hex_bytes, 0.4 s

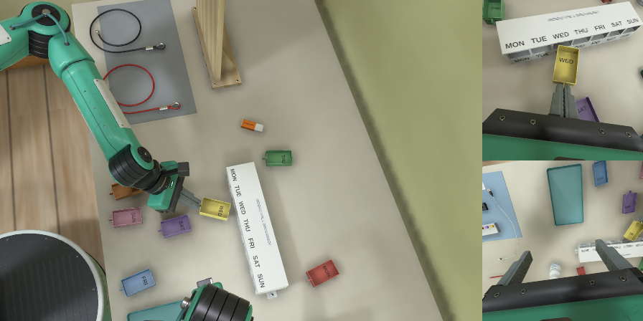R 15 804 38, 0 100 0, -30 0 95, 110. L -37 1020 331, 62 77 -14, -21 0 -98, 1. Camera 1874, 7 91 40, 100 -8 0

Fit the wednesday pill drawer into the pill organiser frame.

7FE7F58048008008000007FD96986BB0F80F446FF1
